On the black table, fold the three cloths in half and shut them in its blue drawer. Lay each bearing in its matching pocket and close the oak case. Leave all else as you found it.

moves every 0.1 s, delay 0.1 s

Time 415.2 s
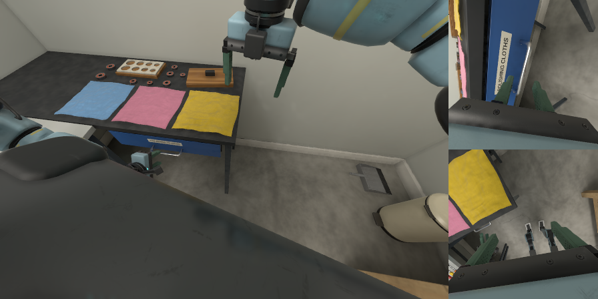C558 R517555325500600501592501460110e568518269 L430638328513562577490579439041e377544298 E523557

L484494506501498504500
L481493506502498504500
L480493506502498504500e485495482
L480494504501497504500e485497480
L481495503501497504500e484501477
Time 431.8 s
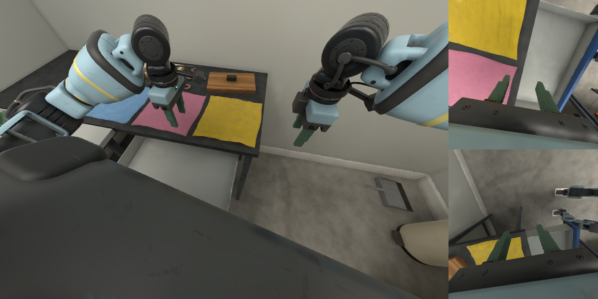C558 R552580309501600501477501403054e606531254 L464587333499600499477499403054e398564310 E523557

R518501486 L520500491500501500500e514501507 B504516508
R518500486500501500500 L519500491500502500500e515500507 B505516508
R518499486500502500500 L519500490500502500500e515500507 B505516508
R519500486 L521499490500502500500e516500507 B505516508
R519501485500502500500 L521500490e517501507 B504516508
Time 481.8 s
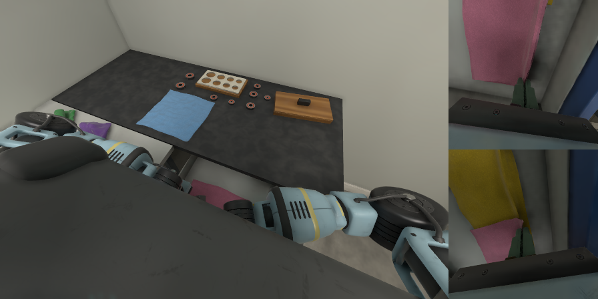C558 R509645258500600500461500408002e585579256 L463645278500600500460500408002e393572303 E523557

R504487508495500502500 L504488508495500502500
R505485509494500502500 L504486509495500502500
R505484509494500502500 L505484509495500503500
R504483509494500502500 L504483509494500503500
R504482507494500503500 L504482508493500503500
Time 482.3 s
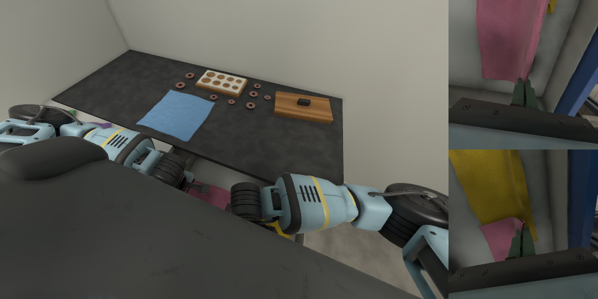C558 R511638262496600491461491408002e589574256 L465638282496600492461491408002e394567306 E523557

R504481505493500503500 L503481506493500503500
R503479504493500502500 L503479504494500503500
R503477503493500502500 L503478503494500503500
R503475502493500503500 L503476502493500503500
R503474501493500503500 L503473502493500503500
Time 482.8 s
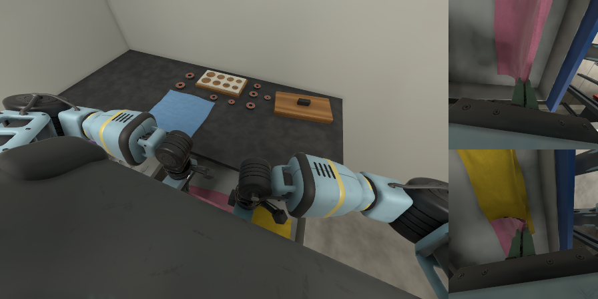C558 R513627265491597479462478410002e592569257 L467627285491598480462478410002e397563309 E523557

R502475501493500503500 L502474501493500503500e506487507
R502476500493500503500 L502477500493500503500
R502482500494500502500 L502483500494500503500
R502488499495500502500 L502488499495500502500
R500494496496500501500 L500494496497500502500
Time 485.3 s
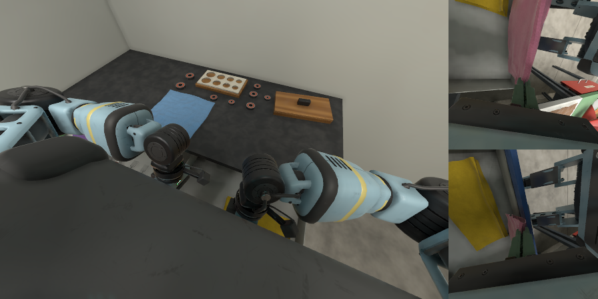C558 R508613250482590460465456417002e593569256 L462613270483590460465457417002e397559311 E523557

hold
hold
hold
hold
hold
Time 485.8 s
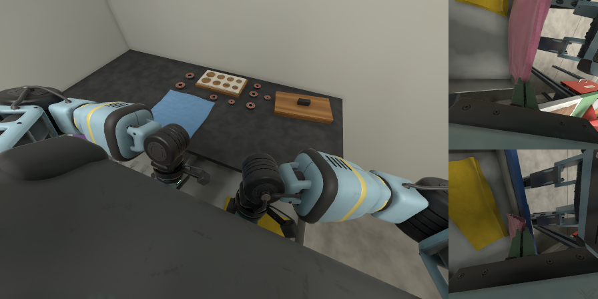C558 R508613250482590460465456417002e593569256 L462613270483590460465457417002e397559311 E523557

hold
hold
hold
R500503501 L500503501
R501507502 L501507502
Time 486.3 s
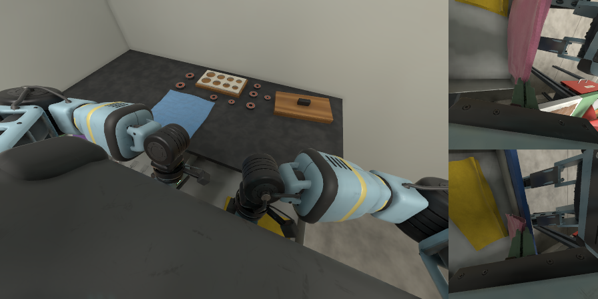C558 R508613250482590460465456417002e593569256 L462613270483590460465457417002e397559311 E523557

R501510503 L501510503
R502511503 L501511504
R502511503 L501511504
R502511504 L502511504
R503511506501500499500 L502511505501500500500
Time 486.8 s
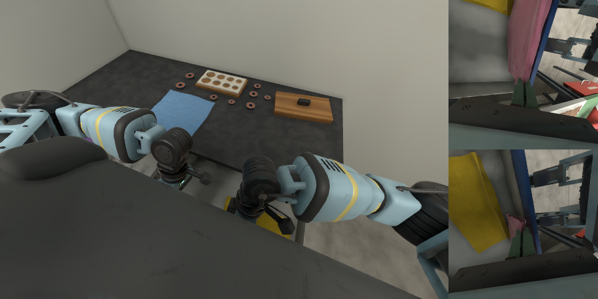C558 R509619251482590460465456417002e593571255 L463618272483590460465457417002e397562310 E523557

R503511507502500499500 L503511507502500499500e502500501
R503511508504500499500 L503511509504500498500
R504511509505500498500 L504510509505500498500
R505510510505500497500 L504510509505500498500
R505510511505500497500 L504510510506500498500
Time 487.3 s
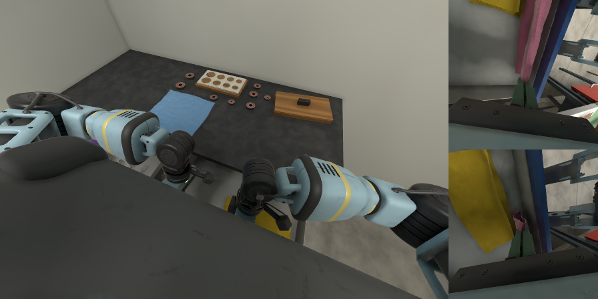C558 R510625256485593466464462415002e593572255 L465624276485593466464463415002e398563310 E523557

R505510511506500498500 L505510511506500497500
R505510510506500498500 L505510511506500497500
R504510511506500497500 L504510511506500498500
R504510512507500497500 L505510511506500498500
R505510512507500497500 L505510512506500497500
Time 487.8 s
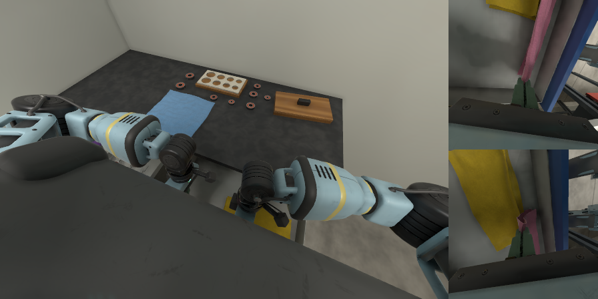C558 R513630262490597476462474411002e593572255 L467630282490597476462474411002e398564310 E523557

R506510512506500498500 L505510512507500497500
R505509512506500498500 L505509512507500497500
R505510511507500497500 L505509512506500497500
R504510511506500497500 L505510511506500497500
R504510511505500498500 L504510510506500498500
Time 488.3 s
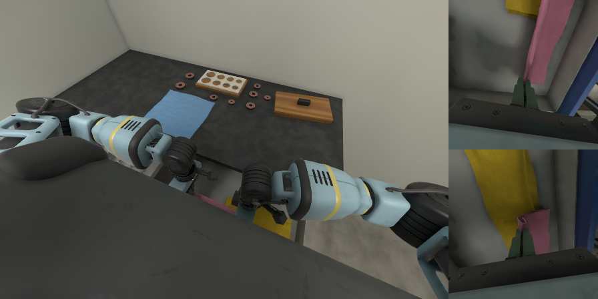C558 R516636268495599488461487409002e593572255 L470635288495599487461486409002e399566309 E523557

R505511510505500498500 L504511510505500498500
R505512510505500498500 L504512510504500498500
R504512510505500498500 L504512510504500498500
R504512509504500498500 L504512510505500498500
R503511508504500499500 L504511508504500498500
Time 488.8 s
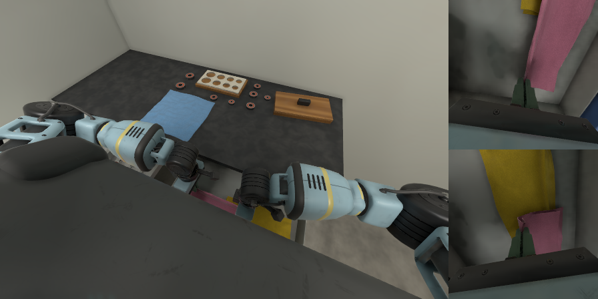C558 R518642274498600496461496408002e592573255 L472642294499600496461496408002e399568309 E523557

R502508506503499499500 L503508506503500499500
R502504504 L502504504
hold
hold
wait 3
R500500500501501500510 L500500500500500500510
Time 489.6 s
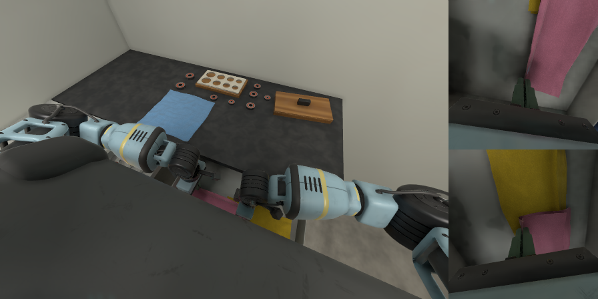C558 R519645276500600499461499408002e592574255 L473645296500600500461500408002e400570308 E523557

R500500500501501500508 L500500500500500500508
R500500500500500500500
hold
R500499500500500500510 L500499500500500500510
hold
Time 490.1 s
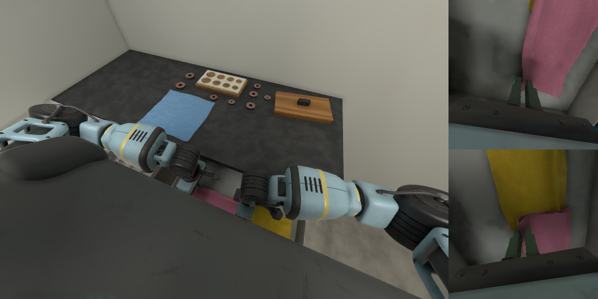C558 R519645276500600500461500408010e592574255 L473645296500600500461500408010e400570308 E523557

R500496500500500500511 L500496500500500500511
R500492500 L500492501
R500488501 L500487501e499492503
R500484502 L500484501e499490504
R501480502500500500507 L500481501500500500507
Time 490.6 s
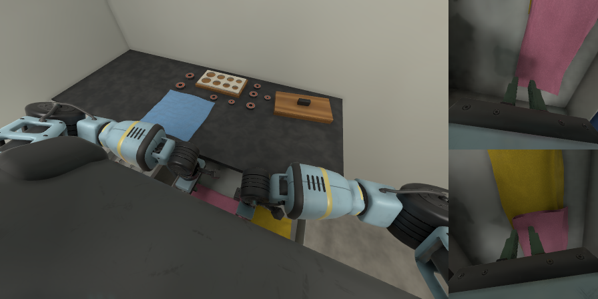C558 R519641276500600500461500408022e592572255 L473641296500600500461500408022e400568309 E523557

R501479501 L501479502
R500478501500500500506 L501478502500500500506
R500476501e502485505 L500476501
R501475501500500500505e502483505 L500475502500500500505
R501474502 L500475502
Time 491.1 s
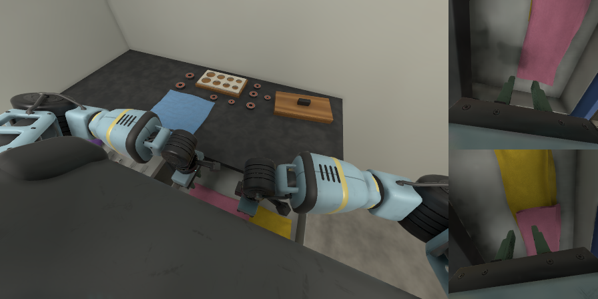C558 R520629277500600500461500408035e594566257 L474629297500600500461500408035e399563311 E523557

R501473504499500500503 L501473504500500500504
R501471508 L501471507
R501469513500500500504 L501469513500500501503
R501467518 L501467518
R500468520500500500503 L501468521500500500504
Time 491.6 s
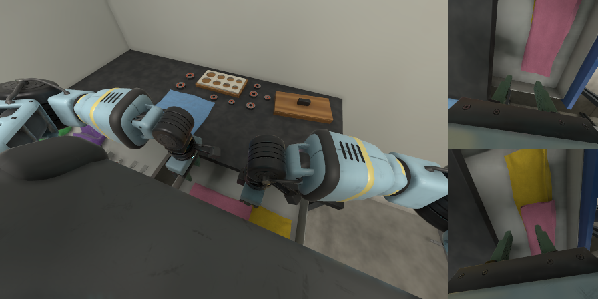C558 R520614281499600500461500408047e595557260 L474614300500600500461500408047e398555312 E523557

R500469522 L501470522
R501472520500500500504 L501473521500500500503e500483503
R501477517 L501477517
R500486511 L501485511
R500493505 L500494505
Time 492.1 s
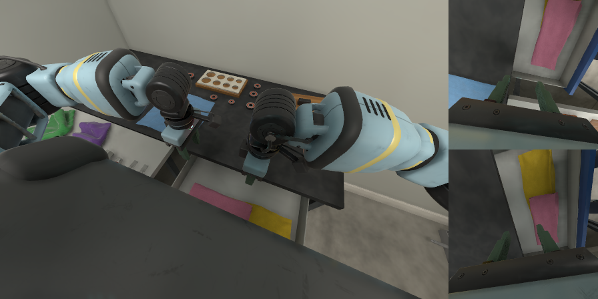C558 R521598291499600500461500408054e593548262 L474597311500600499461500408054e398547314 E523557

R500499501
hold
hold
hold
R502501505500501500500 L504500507500501500500
R505501510500503500500 L508501515500503500500
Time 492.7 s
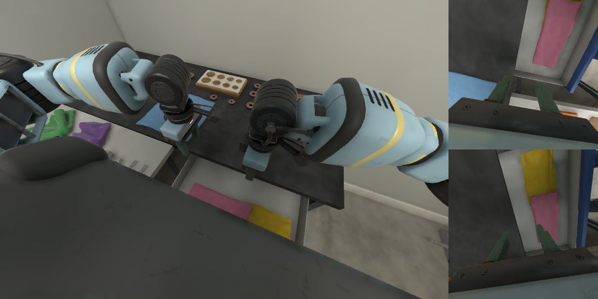C558 R521596292499600500461500408054e592547263 L475596312500600500461500408054e398546314 E523557

R507501515500504500500 L512502521501504500500
R509501518500505500500 L513502524501505500500
R509501519500505500500 L515501527500505500500
R510502521500506500500 L516501530500506500500
R511502523500506500500 L518502532500507500500
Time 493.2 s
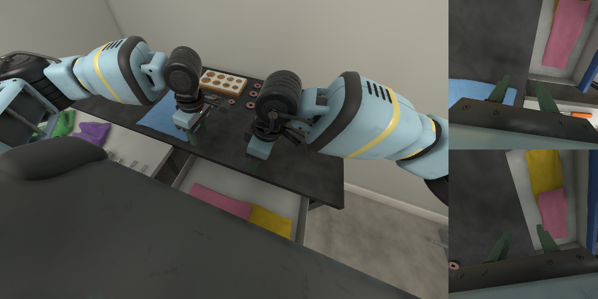C558 R525596300499600500454499411054e592547263 L481596323500600500454500411054e404547317 E523557

R512502524501507500500 L518502534501507500500e522498508
R512501524501507499500 L518502534501506500500e524496508
R512501524500507499500 L519502535501506500500
R511502524500507500500 L519503534500507500500
R511502524500507500500 L518502533500507500500
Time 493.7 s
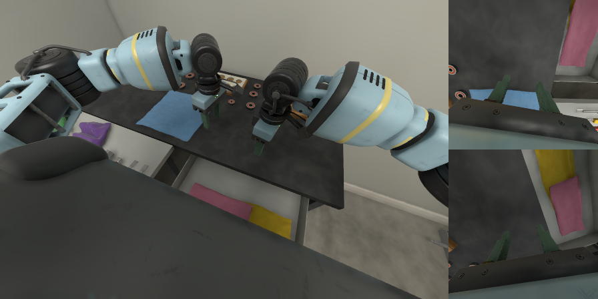C558 R531597313500600500443500418054e590546264 L491597342500600500443500418054e417546321 E523557

R511501522500506500500 L517502531501506499500
R510501521501506500500 L516502529501506499500
R509501519501505500500 L514502527501506500500
R508501517501505500500 L513501524501505500500
R507501514501504500500 L511501520501504500500
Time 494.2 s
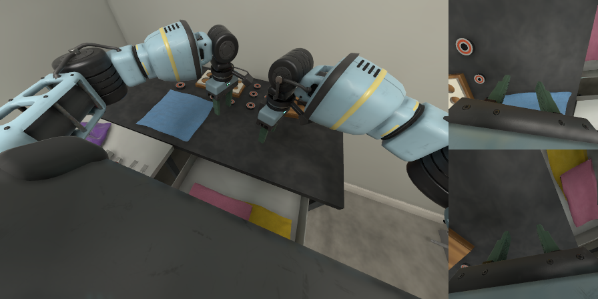C558 R537598325500600500434500425054e586546266 L500598358500600499433500426054e432547323 E523557

R505500511500503500500 L508500515501503500500
R502500506 L505500508
hold
L500500500
hold
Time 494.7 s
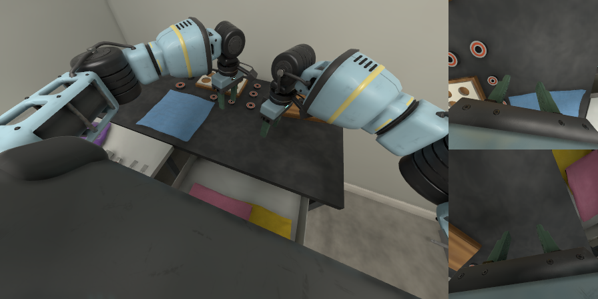C558 R539598330500600500430500428054e584546267 L504598365500600500430500429054e439547323 E523557

B500500501
B502503509
B506509524
R499500501 B510516541
B513521555
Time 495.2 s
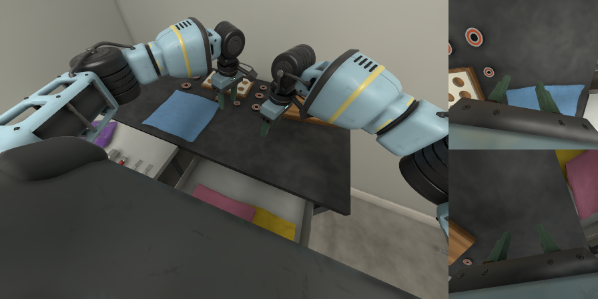C558 R539598330499600500430500428054e585546265 L503598365500600501430500428054e441547324 E523557

B515524563
B515525566
B515524565
B513521558
B511517547
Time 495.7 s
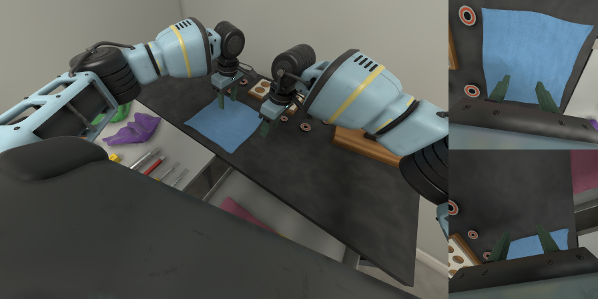C558 R539598329500600500430500428054e586546263 L504598365500600500430500428054e442546323 E523557

B507512532
B503505515
hold
hold
hold
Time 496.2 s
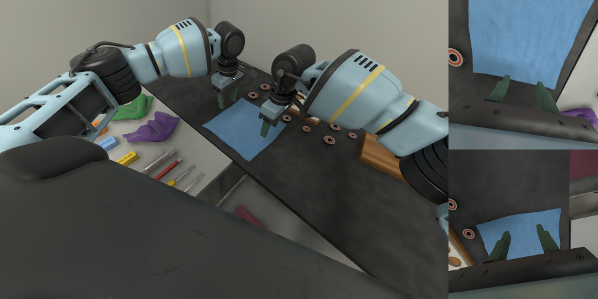C558 R539598330500600500430500428054e584546267 L504598365500600500430500429054e439547323 E523557

hold
hold
hold
hold
R501506503 L500505502
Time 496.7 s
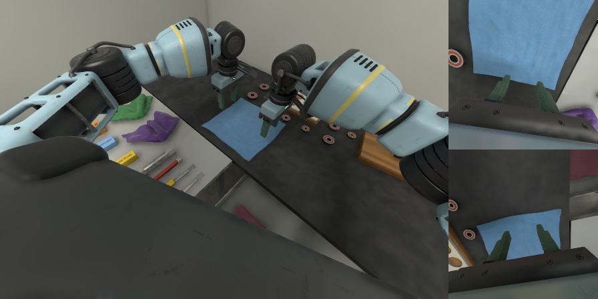C558 R539598330500600500430500428054e584546267 L504598365500600500430500428054e439547323 E523557

R502512506 L500511505
R502516507500499500500 L501517507
R503518508 L501518507500499500500
R503520509 L501519507
R503520509 L501519507500499500500
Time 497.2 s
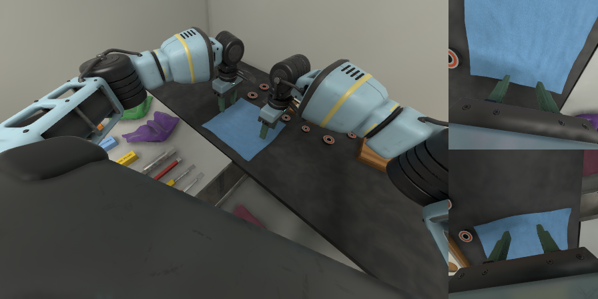C558 R541606333500600500431500428054e582549267 L504606368500600500431500428054e441549323 E523557

R502518507500499500500 L501518506
R501515504 L501516504
R501512502 L501512502
R500511500 L500510500
R500509500 L499509500
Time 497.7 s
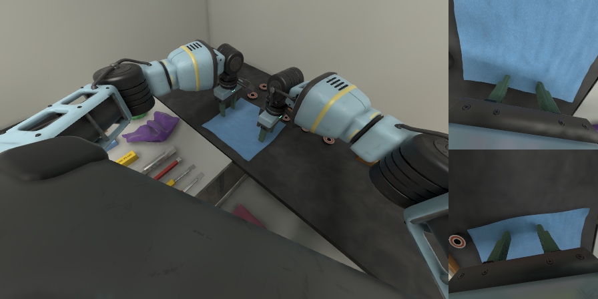C558 R541615336500600500432499427054e578553268 L505614370500600500431500427054e445554322 E523557

R500508500 L499509500
R500506500 L500507500
R499505500 L501505500
hold
R499504500500500500500
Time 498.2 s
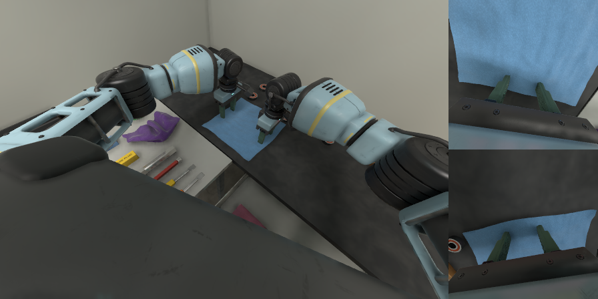C558 R541618336500600500431500427054e577555268 L504617371500600500431500427054e445555322 E523557

hold
hold
hold
R500503500500500500493 L501504500500500499493
hold
hold
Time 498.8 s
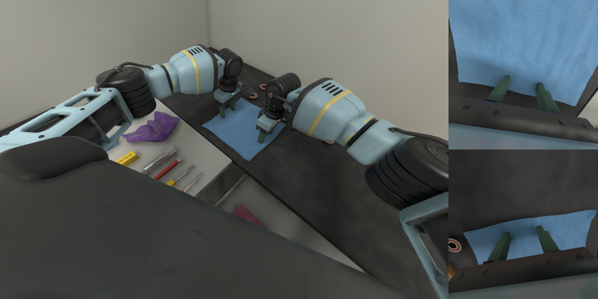C558 R541617336500600500432501427048e577555268 L504617370500600501431501427052e445555322 E523557

hold
R500503501499500500495 L501504500500500500495
hold
hold
R500503500500500501494 L501504500500500499493
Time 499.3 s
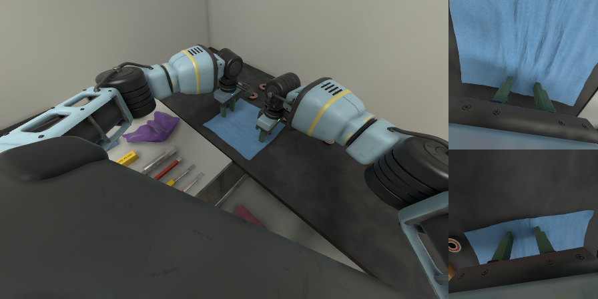C558 R541617336501600500431500427043e577555268 L505617370500600501431500427043e445555322 E523557

hold
R500503500500500500500
R500503500500500500494 L500504500499500500495
hold
hold
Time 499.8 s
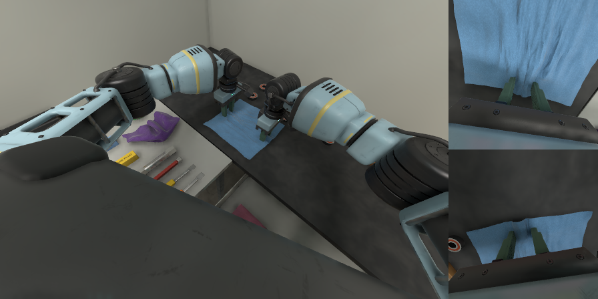C558 R541617336500600501432501427031e577555268 L505617370500600500431500427032e445555322 E523557

R500503500499500500494 L500504500500500500494
hold
hold
R500503500500500500494 L500504500500500500494
hold
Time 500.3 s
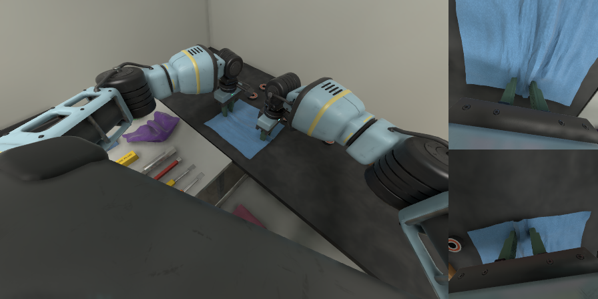C558 R541617336500600500431500427026e577555268 L505617370500600501431501427027e445555322 E523557

hold
R500503500500500500495 L500504500499500500494
hold
hold
R500503500499500500494 L499504500500500500494
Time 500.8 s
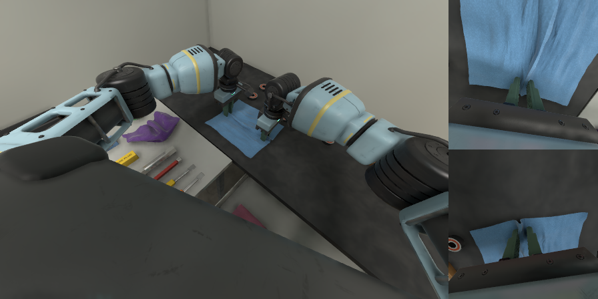C558 R541617336501600501432501427016e577555268 L505617370500600500432501427016e445555322 E523557

hold
hold
hold
R501504500500500500496 L499504499499500501497
L499504499499500501505
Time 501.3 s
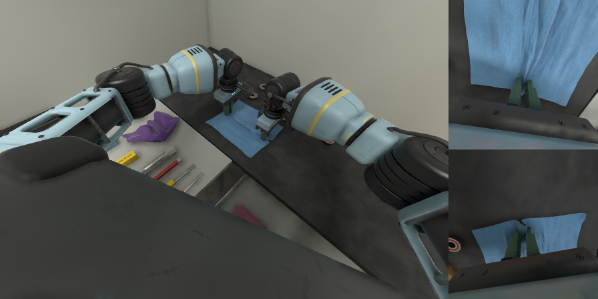C558 R541617336500600500432500427008e577555268 L505617370501600501432501427004e445555322 E523557

hold
hold
L499504500500500500495
hold
hold
hold
